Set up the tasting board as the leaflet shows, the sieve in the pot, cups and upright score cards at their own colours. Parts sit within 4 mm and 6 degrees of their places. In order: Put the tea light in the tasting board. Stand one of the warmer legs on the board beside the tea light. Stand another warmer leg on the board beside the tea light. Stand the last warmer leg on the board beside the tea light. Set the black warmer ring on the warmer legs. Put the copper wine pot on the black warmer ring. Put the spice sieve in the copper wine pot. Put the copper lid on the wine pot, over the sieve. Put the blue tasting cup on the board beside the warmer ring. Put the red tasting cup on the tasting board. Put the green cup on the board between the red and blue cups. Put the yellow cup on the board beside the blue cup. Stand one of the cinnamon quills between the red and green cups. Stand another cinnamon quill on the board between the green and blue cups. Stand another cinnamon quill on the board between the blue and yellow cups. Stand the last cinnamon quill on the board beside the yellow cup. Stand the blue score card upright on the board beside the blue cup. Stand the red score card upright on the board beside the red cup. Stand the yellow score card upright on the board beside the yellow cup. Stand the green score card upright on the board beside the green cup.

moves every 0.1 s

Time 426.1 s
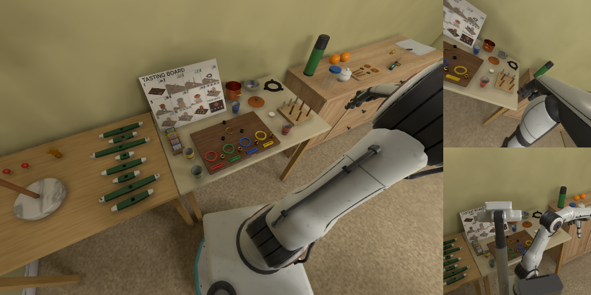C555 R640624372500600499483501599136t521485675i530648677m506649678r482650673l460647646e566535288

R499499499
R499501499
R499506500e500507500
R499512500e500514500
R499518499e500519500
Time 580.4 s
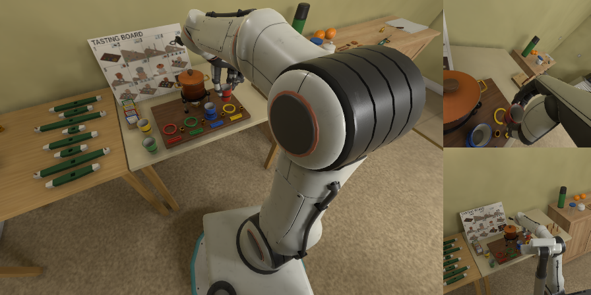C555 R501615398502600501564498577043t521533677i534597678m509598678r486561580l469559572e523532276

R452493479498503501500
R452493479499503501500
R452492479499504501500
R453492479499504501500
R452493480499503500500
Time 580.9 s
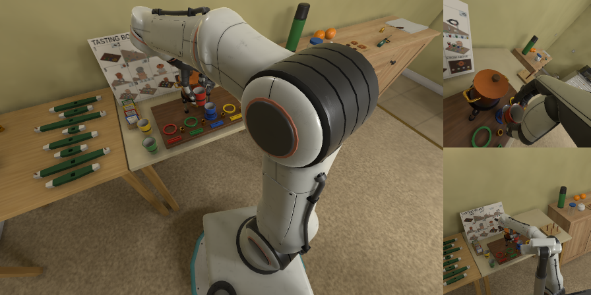C555 R475611387502600501569498572043t521533677i534597678m509598678r486561580l469559572e517533278

R452494480498503500500
R452499479498503501500
R453507480499503501500
R458519481499503501500
R466532485499502501500
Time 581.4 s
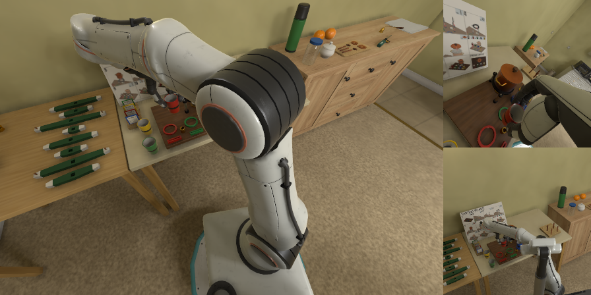C555 R447613376502600501574498567043t521533677i534597678m509598678r486561580l469559572e504537284

R477538490
R487540493499501501500
R494532496
R498522498500500501500
R501511500
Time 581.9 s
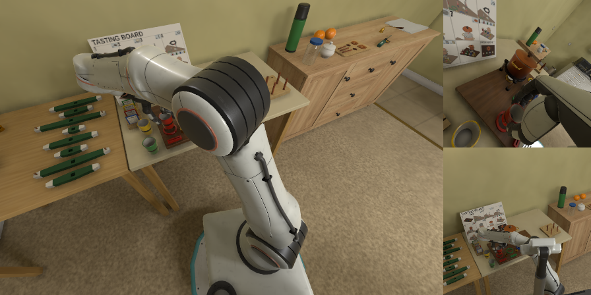C555 R439630372502600500575499566043t521533677i534597678m509598678r486561580l469559572e497541287

R502505500
hold
R501500499
hold
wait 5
R502498500
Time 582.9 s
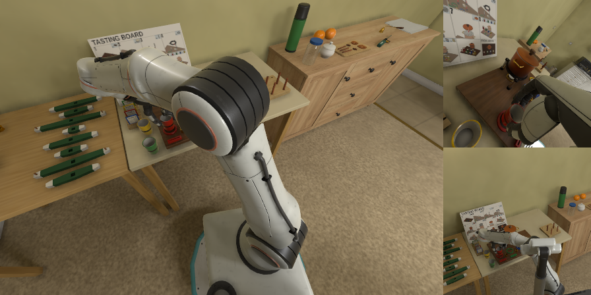C555 R439633373501600500575499566043t521533677i534597678m509598678r486561580l469559572e497541287

hold
hold
R501499499
R501500499
R500503498501500500500
R500507497502500500500
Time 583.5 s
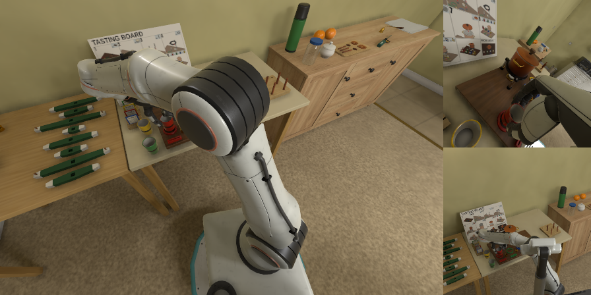C555 R439634372502600501575498566043t521533677i534597678m509598678r486561580l469559572e497541287

R501507497
R501505499501500500500
R501503500
hold
R501500499
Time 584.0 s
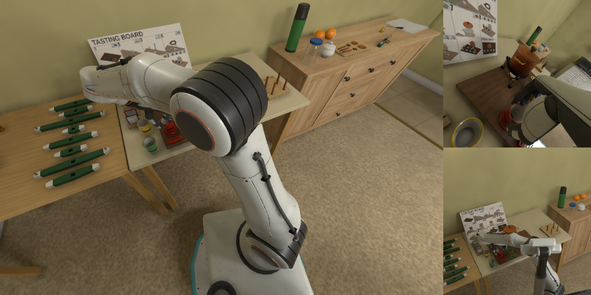C555 R439637372502600502575497566043t521533677i534597678m509598678r486561580l469559572e496541287

hold
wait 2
Rt500507499i500497499m500497499
Rt501500500i500499500m500499500
Rt500499500i500501500m500501500
Rt500499500i500502500m500502500
